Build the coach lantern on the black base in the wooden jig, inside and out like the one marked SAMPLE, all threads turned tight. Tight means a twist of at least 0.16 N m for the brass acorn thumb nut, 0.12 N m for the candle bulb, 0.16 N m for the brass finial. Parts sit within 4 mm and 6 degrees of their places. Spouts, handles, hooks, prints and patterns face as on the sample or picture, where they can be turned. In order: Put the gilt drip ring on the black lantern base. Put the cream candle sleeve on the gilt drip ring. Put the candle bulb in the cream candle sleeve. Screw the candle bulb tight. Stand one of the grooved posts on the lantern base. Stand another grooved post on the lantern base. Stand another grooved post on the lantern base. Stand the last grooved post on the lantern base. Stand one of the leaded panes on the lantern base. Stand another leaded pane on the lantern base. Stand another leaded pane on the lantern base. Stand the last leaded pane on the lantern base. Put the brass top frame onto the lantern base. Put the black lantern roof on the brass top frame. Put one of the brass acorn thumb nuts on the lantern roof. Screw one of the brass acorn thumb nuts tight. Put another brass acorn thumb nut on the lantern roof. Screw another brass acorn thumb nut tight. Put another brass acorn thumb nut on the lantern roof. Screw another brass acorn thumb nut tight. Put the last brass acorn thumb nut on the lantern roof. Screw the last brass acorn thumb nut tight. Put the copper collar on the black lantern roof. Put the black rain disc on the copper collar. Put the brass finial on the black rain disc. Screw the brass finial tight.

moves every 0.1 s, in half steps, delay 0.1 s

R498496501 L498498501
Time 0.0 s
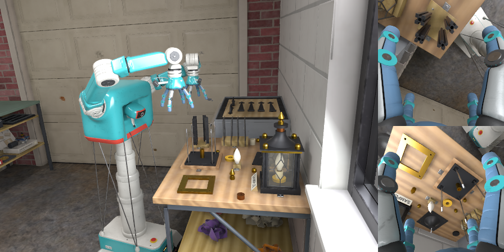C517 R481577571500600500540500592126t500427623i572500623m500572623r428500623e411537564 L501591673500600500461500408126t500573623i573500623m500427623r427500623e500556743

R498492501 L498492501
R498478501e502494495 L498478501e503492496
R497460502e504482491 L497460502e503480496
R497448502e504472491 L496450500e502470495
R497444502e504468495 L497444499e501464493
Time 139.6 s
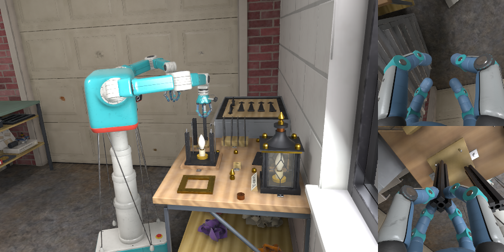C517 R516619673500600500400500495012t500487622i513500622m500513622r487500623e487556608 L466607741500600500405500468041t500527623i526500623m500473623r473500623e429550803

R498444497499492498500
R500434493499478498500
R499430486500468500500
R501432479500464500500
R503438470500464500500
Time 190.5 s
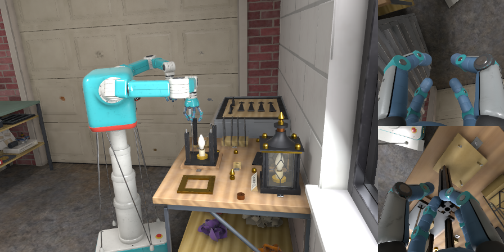C517 R498621662498600500594502465048t500478623i506500623m500540623r492500624e486562591 L464606741501600500405501468041t500527623i526500623m500473623r473500623e429549803

hold
hold
hold
hold
hold
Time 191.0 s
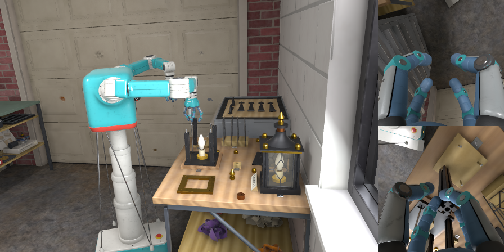C517 R498621662498600500594502465048t500478623i506500623m500540623r492500624e486562591 L464606741501600500405501468041t500527623i526500623m500473623r473500623e429549803

hold
hold
hold
hold
hold
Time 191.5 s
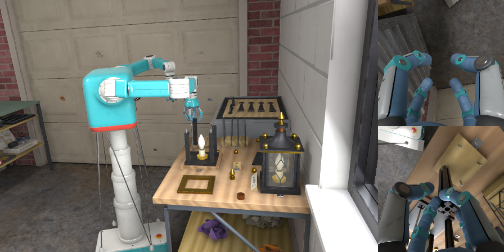C517 R498621662498600500594502465048t500478623i506500623m500540623r492500624e486562591 L464606741501600500405501468041t500527623i526500623m500473623r473500623e429549803

hold
hold
hold
hold
hold
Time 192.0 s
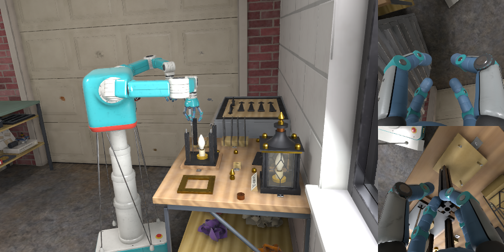C517 R498621662498600500594502465048t500478623i506500623m500540623r492500624e486562591 L464606741501600500405501468041t500527623i526500623m500473623r473500623e429549803

hold
hold
hold
hold
hold
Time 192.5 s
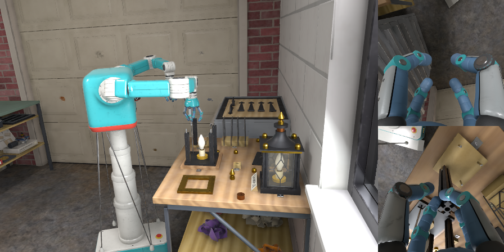C517 R498621662498600500594502465048t500478623i506500623m500540623r492500624e486562591 L464606741501600500405501468041t500527623i526500623m500473623r473500623e429549803

hold
hold
hold
hold
hold
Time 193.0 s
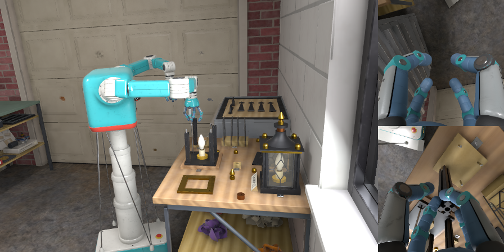C517 R498621662498600500594502465048t500478623i506500623m500540623r492500624e486562591 L464606741501600500405501468041t500527623i526500623m500473623r473500623e429549803

hold
hold
hold
hold
hold
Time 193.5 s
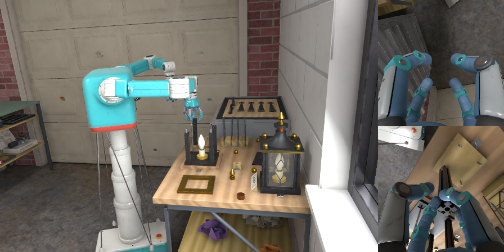C517 R498621662498600500594502465048t500478623i506500623m500540623r492500624e486562591 L464606741501600500405501468041t500527623i526500623m500473623r473500623e429549803

hold
hold
hold
hold
hold
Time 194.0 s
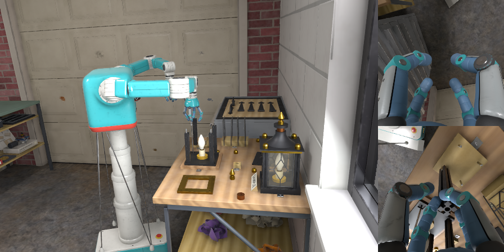C517 R498621662498600500594502465048t500478623i506500623m500540623r492500624e486562591 L464606741501600500405501468041t500527623i526500623m500473623r473500623e429549803

hold
hold
hold
hold
hold
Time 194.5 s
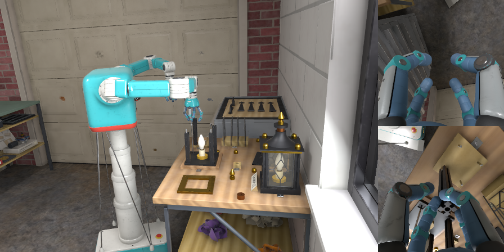C517 R498621662498600500594502465048t500478623i506500623m500540623r492500624e486562591 L464606741501600500405501468041t500527623i526500623m500473623r473500623e429549803

R540500480
R531500484
R519500488
R510500493
R500500497i501500500
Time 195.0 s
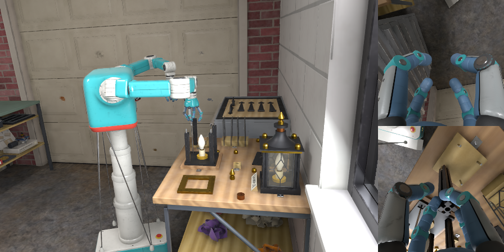C517 R498621662500600500593500464048t500478623i506500623m500540623r493500624e486562591 L465607741500600500405500468041t500527623i526500623m500473623r473500623e429549803

R493500500
R493498500i502500500r502500499
R494498499500500500500
R497498500
Ri499500500r499500500
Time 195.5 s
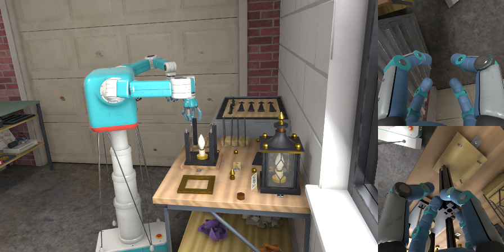C517 R497621662501600499593499463048t500478623i507500623m500540623r494500623e486562592 L466607741500600500405500468041t500527623i526500623m500473623r473500623e429549804

Rt500489500i507500500r493500500
Rt500482500
Ri507500500r493500500
Ri507500500r493500500
Ri509500500r492500500
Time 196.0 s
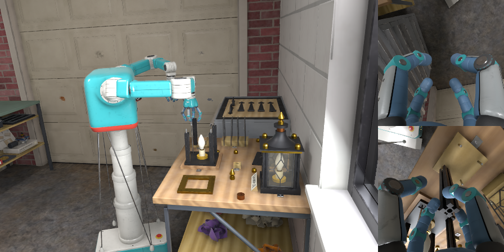C517 R497621662501600499593499463063t500464623i513500623m500540623r488500623e486562592 L466607741500600500405500468041t500527623i526500623m500473623r473500623e429549803

Ri509500500r491500500
Rr492500501
hold
hold
hold
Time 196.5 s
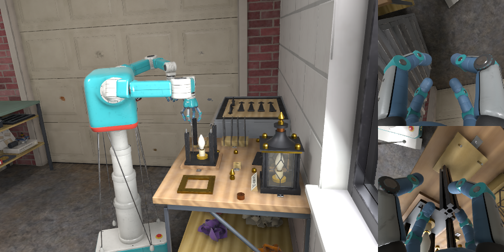C517 R497621662501600499593499463066t500461623i523500623m500540623r478500623e486562592 L466607741500600500405500468041t500527623i526500623m500473623r473500623e429549803

R509496496
R520496490
R526496488501500502500
R528496487
R526496488
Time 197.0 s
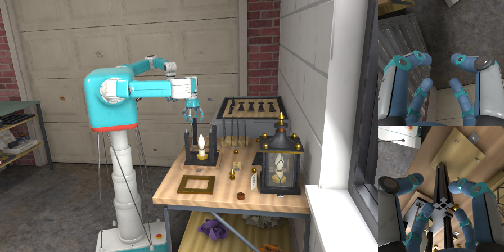C517 R501621661501600500593499463066t500461623i523500623m500540623r477500623e486562591 L466607741500600500405500468041t500527623i526500623m500473623r473500623e429549803

R523496490
hold
R503496498
hold
hold
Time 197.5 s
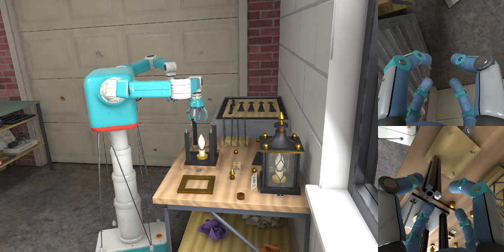C517 R505621659500600500593500463066t500461623i523500623m500540623r477500623e486562590 L466607741500600500405500468041t500527623i526500623m500473623r473500623e429549803

Ri493500501r508500500
Rr507500501
Ri493500501r507500501
Ri493500500r507500500
Ri493500500r508500500
Ri492500500r509500499
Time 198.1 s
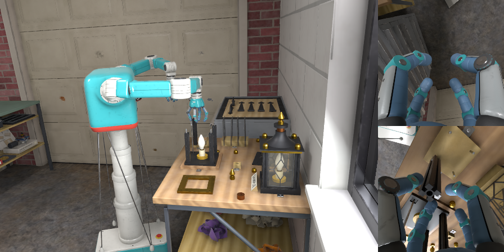C517 R505621659500600500593500463066t500461623i516500624m500540623r484500624e486562590 L466607741500600500405500468041t500527623i526500623m500473623r473500623e429549803

Ri492500499
hold
hold
R494498502
R488498504
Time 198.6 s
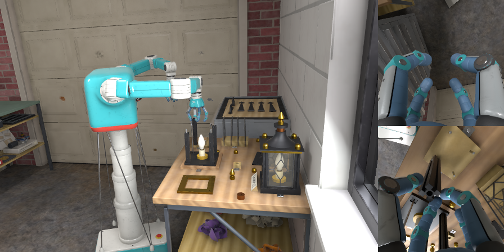C517 R505621659500600500593500463066t500461623i507500623m500540623r493500624e486562590 L466607741500600500405500468041t500527623i526500623m500473623r473500623e429549803

R486498505
R486496505
R484496505
R480496507501498502500i501500500r501500499
R476496508
